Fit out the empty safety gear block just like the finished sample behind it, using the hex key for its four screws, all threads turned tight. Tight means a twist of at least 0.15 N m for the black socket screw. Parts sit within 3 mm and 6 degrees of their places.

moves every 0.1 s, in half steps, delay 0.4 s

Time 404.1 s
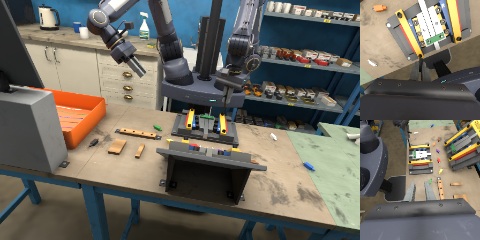C531 R471568445570570491487500401024e468487507 L557591450503600504422500562006e574481504

hold
L502500502500548500500
L502500500500596500500
L504500500500616502500
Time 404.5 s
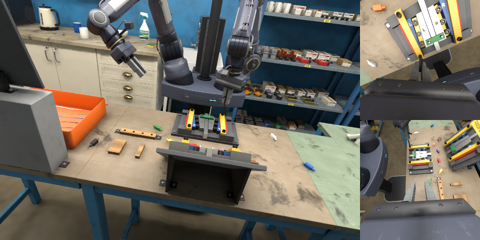C531 R471568445570570491487500401024e468486507 L557592450503600504422500562006e573482504

L504500500500618502500
L502500502500620502500
L502500502500616500500
L502500502500616500500
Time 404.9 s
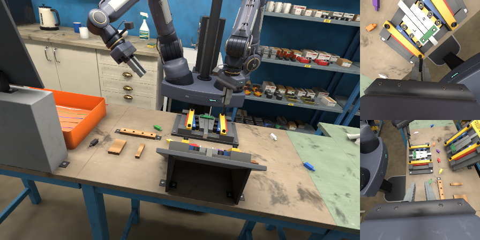C531 R471568445570570491487500401024e468486507 L557592450505600502457500590006e576481503

L502500502500620500500
L500500502502620500500
L500500502502616500500
L500500502500616500500
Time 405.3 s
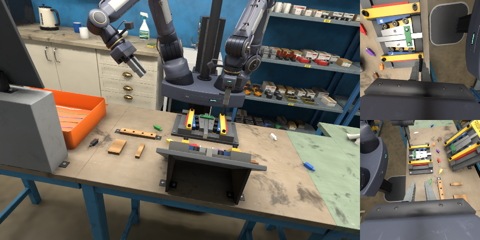C531 R471568445570570491487500401024e468486507 L557592449504600497552501585006e587480499

L500500504500616500500
L500500504500618498500
L502500504502620498500
L502500504502620500500
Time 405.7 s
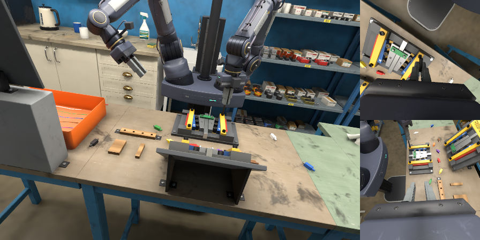C531 R471568445570570491487500401024e468486507 L557592449501600496597500524006e593481496

L502500504502618500500
L502500504500618498500
L502500504500616498500
L502500504500620498500
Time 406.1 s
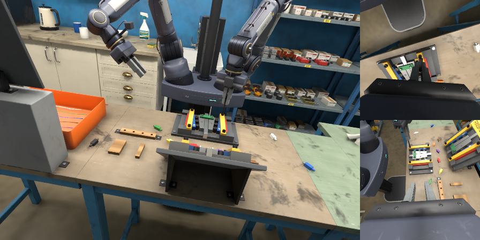C531 R471568445570570491487500401024e468486507 L557593449497600497574500432006e601483493

L504500504500620500500
L504500504500618500500
L504500504500620500500
L504500504500616498500
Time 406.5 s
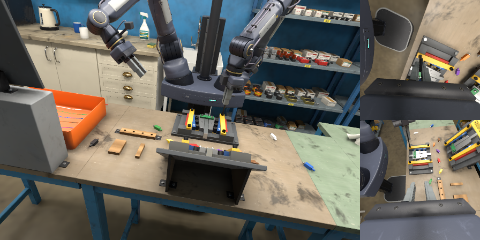C531 R471568445570570491487500401024e468486507 L557593449496600500506500400006e605484490

L504500504500616500500
L504500502500596500500
L502500502500572500500
L502500502500552500500e498504494
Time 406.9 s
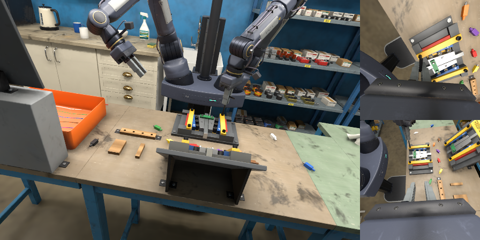C531 R471568445570570491487500401024e468486507 L557593450497600503426500433006e608486486

L502500502500536500500
L502500502500528500500
L502500502500526500500
L502500502500526500500
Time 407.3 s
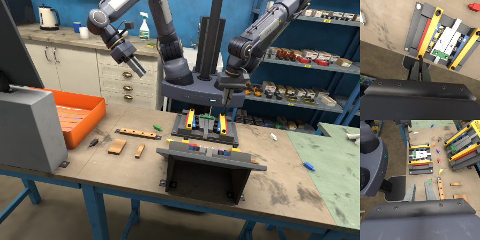C531 R471568445570570491487500401024e468486507 L557593450499600504400500491006e611489483

L502500502500528500500
L502500502500530498500
L502500502500528498500
L502500502500522500500
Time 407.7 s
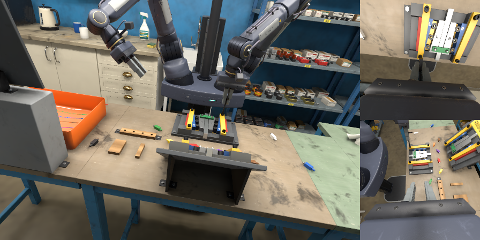C531 R471568445570570491487500401024e468487507 L557593450500600504401500513006e611489483

L502500502500514500500
L502500502500510498500
L502500502500510498500
L502500502500500500500
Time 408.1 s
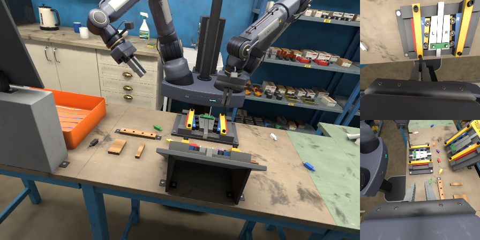C531 R471568445570570491487500401024e468487507 L557593450501600504406500534006e612490482

hold
hold
hold
hold
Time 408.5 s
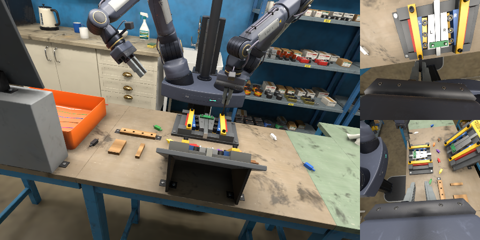C531 R471568445570570491487500401024e468487507 L557593450501600504408500538006e612490482

R512498500 L500498502500492500500
R526498498 L500498502500484500500
R550500496 L500488502500488500500
R570500494 L500476502500494500500
R582500491 L498476500500486504500
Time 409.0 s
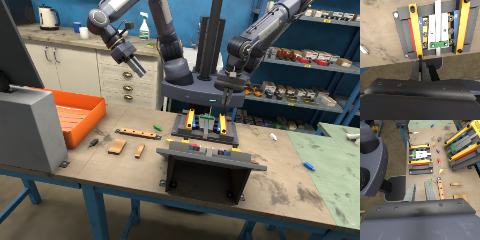C531 R472568445570570491487500401024e468486507 L557593450501600504406499534006e612490482

R588500491 L492478496500472506500
R588500491 L484476494504450512500
R590498489 L478470492506428516500
R590498489 L476472488510414518500
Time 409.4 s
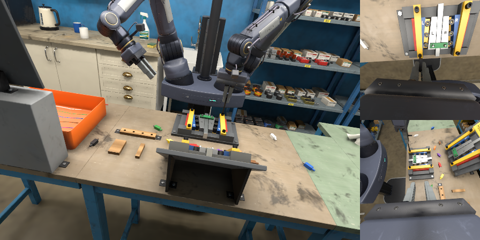C531 R485568443570570491487500401024e471485509 L557589450500600504403499525006e612489484

R588500489 L474478490514410518500
R584502489 L474482488518408516500
R574500491 L474484488520410516500
R554498496 L474484490524410516500
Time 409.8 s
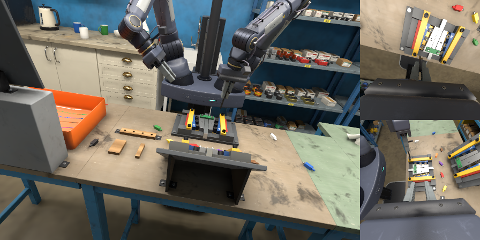C531 R502568441570571491487500401024e474483511 L553584448489599505402490485006e613487487

R536498500 L476484490528410516500
R516498500 L474484490532410516500
L474484488536410518500
L474482488540414518500
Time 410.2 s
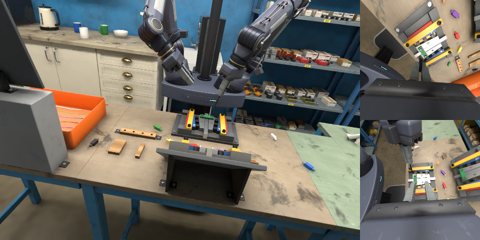C531 R520568438570571491487500401024e479483509 L547580445471595506443487419006e613486489

L474482488542416518500
L476482490546418516500
R500500504 L476482492550420518500
L476482490554422518500
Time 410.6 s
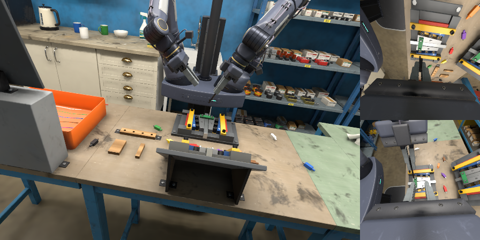C531 R522568438570571491487500401024e480483509 L542578442457590506498505400006e613486490

L476484490554426518500
L476484490554430516500
L478484490552438514500
R500498502 L484486492542452512500
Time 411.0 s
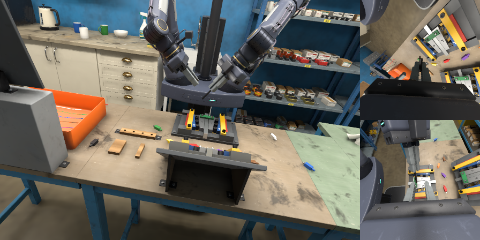C531 R522569438570571491487500401024e480483509 L536574440443582506551541425006e613486489

L490490496526470508500
L496496500512486504500
hold
hold
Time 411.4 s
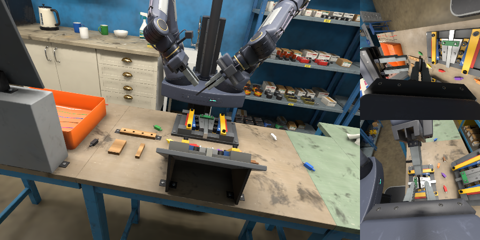C531 R522569438570570491487500401024e480483509 L531570437431572505570569482006e611487488

hold
hold
hold
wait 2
R498498502
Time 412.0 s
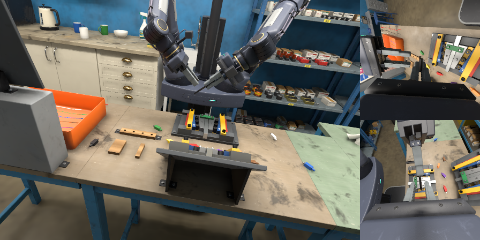C531 R522569438570570491487500401024e480483509 L531570437429570505570571490006e611487487

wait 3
R508506502
R514514500e516502486
R522522498502502500500
R524524498
R522520500500500500500
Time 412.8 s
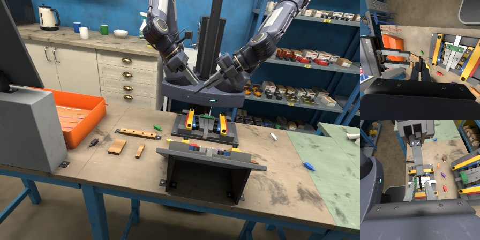C531 R522568438570570491487500401024e479483509 L531570437429570505570571490006e611487487

R514516502
R508508502
hold
hold
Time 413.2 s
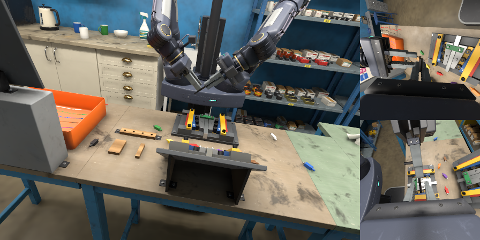C531 R527573437570571491486501401024e483484505 L531570437429570505570571490006e611487487

R500498502500500500476
hold
hold
hold
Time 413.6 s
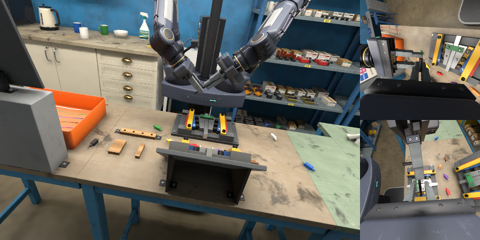C531 R528575437570570491486501401024e483484504 L531570437429570505570571490006e611487487

hold
hold
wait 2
L500498502498498500518
hold
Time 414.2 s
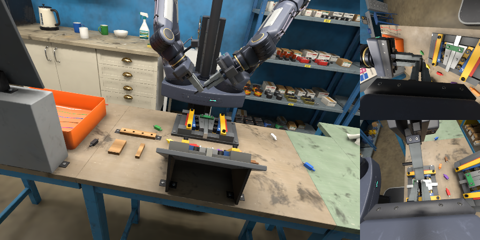C531 R528575437570571491487500401006e483484504 L531570437429571505570571490006e611487487

hold
hold
hold
hold
L504496502
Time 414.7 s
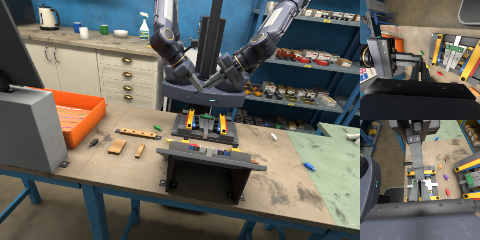C531 R528575437570570491487500401006e483484504 L531570437429571505570571490006e611487487

L510490502
L522478502
L534464500
L548460498
